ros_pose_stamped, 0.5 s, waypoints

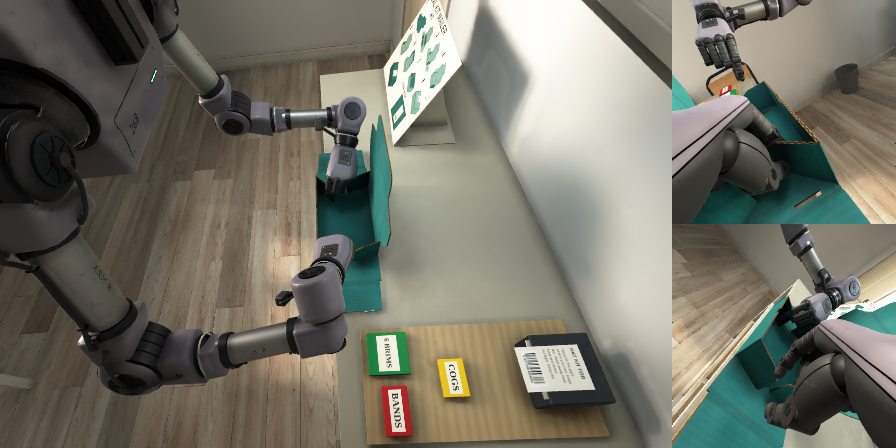R 358 -158 892, 21 13 -97, -2 99 13, 17, tips 15 24 125, 22 67 125, 5 43 74, -11 40 66, -27 38 60. L 352 99 827, -25 -16 -95, 12 97 -20, 0, tips 10 -47 121, 21 -52 125, 5 -45 63, -12 -43 56, -28 -40 50. Base. Camera 389 -488 1559, -3 55 -83, 100 -6 -8
right_pose: {position: {x: 0.3585, y: -0.1579, z: 0.8916}, orientation: {x: -0.001, y: 0.992, z: 0.068, w: 0.105}}
right_gripper: {position: 0.0166}
right_thumb: {thumb_x: 0.0151, thumb_y: 0.0236, thumb_z: 0.1245}
right_index: {index_x: 0.0223, index_y: 0.0673, index_z: 0.1254}
right_middle: {middle_x: 0.0050, middle_y: 0.0430, middle_z: 0.0738}
right_ring: {ring_x: -0.0113, ring_y: 0.0403, ring_z: 0.0660}
right_little: {little_x: -0.0271, little_y: 0.0378, little_z: 0.0596}
left_pose: {position: {x: 0.3521, y: 0.0990, z: 0.8273}, orientation: {x: -0.074, y: -0.985, z: 0.092, w: 0.122}}
left_gripper: {position: 0.0000}
left_thumb: {thumb_x: 0.0098, thumb_y: -0.0471, thumb_z: 0.1209}
left_index: {index_x: 0.0208, index_y: -0.0515, index_z: 0.1250}
left_middle: {middle_x: 0.0050, middle_y: -0.0452, middle_z: 0.0629}
left_ring: {ring_x: -0.0118, ring_y: -0.0430, ring_z: 0.0561}
left_little: {little_x: -0.0278, little_y: -0.0402, little_z: 0.0504}
base: {forward: 0.0000, left: 0.0000, turn_left: 0.000}

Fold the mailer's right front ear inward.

right_pose: {position: {x: 0.3868, y: -0.1213, z: 0.8768}, orientation: {x: -0.142, y: 0.966, z: 0.064, w: 0.207}}
right_gripper: {position: 0.0135}
right_thumb: {thumb_x: 0.0146, thumb_y: 0.0258, thumb_z: 0.1240}
right_index: {index_x: 0.0217, index_y: 0.0670, index_z: 0.1252}
right_middle: {middle_x: 0.0050, middle_y: 0.0436, middle_z: 0.0741}
right_ring: {ring_x: -0.0114, ring_y: 0.0404, ring_z: 0.0659}
right_little: {little_x: -0.0274, little_y: 0.0379, little_z: 0.0590}
left_pose: {position: {x: 0.3498, y: 0.0994, z: 0.8144}, orientation: {x: -0.073, y: -0.985, z: 0.088, w: 0.127}}
left_gripper: {position: 0.0002}
left_thumb: {thumb_x: 0.0189, thumb_y: -0.0720, thumb_z: 0.1078}
left_index: {index_x: 0.0179, index_y: -0.0201, index_z: 0.1052}
left_middle: {middle_x: 0.0050, middle_y: -0.0450, middle_z: 0.0630}
left_ring: {ring_x: -0.0117, ring_y: -0.0431, ring_z: 0.0561}
left_little: {little_x: -0.0274, little_y: -0.0399, little_z: 0.0507}
base: {forward: 0.0000, left: -0.0001, turn_left: 0.000}
